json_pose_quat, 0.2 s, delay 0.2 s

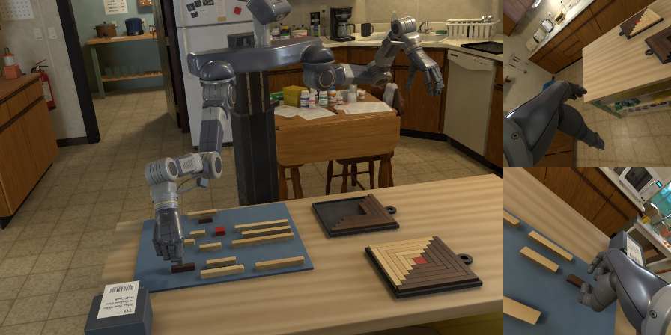R 609 -551 41, 1 4 -100, 96 -29 0, 10, tips 17 29 107, 17 65 108, 7 43 74, -10 40 66, -21 39 60. L 393 431 284, 0 0 -100, -100 0 0, 96, tips 15 12 123, 21 -106 124, 4 -106 125, -13 -107 122, -28 -104 102. Base. Camera 1614 -761 696, -85 36 -38, 42 90 -8
{"right": {"position": [0.609, -0.551, 0.041], "rotation": [0.013, -0.804, -0.594, -0.017], "gripper": 0.010, "thumb": [0.017, 0.029, 0.107], "index": [0.017, 0.065, 0.108], "middle": [0.007, 0.043, 0.074], "ring": [-0.010, 0.040, 0.066], "little": [-0.021, 0.039, 0.060]}, "left": {"position": [0.393, 0.431, 0.284], "rotation": [0.002, 0.707, -0.707, -0.001], "gripper": 0.096, "thumb": [0.015, 0.012, 0.123], "index": [0.021, -0.106, 0.124], "middle": [0.004, -0.106, 0.125], "ring": [-0.013, -0.107, 0.122], "little": [-0.028, -0.104, 0.102]}, "base": [0.000, 0.000, 0.000]}

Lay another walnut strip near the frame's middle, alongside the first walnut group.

{"right": {"position": [0.607, -0.547, 0.019], "rotation": [0.014, -0.807, -0.591, -0.017], "index": [0.018, 0.065, 0.108], "little": [-0.021, 0.039, 0.059]}, "left": {"rotation": [0.002, 0.707, -0.707, 0.000]}}
